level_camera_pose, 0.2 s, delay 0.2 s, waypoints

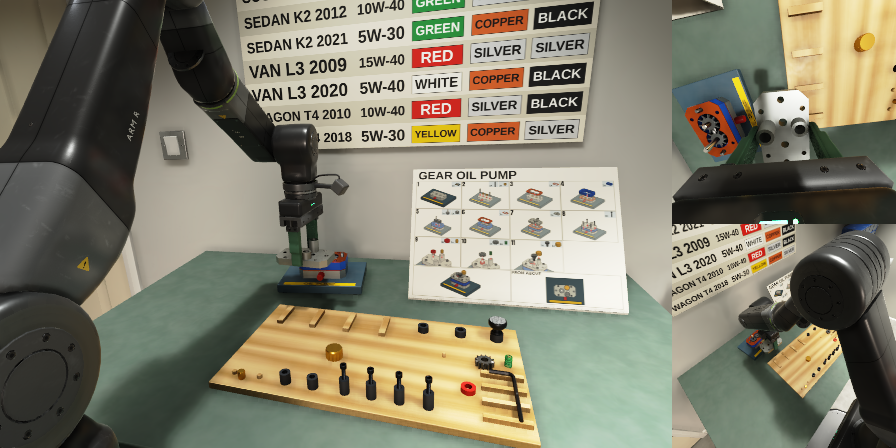R -79 282 758, -1 100 0, -34 -1 -94, 68. Base. Camera 410, -1 28 96, 100 5 0
R480571439499600500466499406068 B500500500

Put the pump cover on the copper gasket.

R485564462500600500472500404058
